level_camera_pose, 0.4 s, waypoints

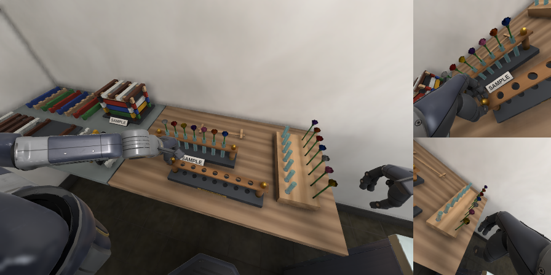R 425 403 175, 0 100 0, 28 0 96, 33, tips 15 23 124, 24 70 125, 6 70 125, -10 40 66, -22 39 60. L -134 517 371, 0 100 0, -27 0 -96, 12, tips 11 -32 124, 24 -58 125, 6 -60 125, -10 -43 55, -22 -42 51. Base. Camera 630, 0 73 68, 100 0 0
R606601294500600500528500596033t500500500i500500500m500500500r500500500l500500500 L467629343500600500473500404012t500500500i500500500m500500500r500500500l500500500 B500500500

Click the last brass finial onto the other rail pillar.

Rt500499500i500501500 L466628343500600500473500404000t502495499i499503499m500503499r500501502l501501502
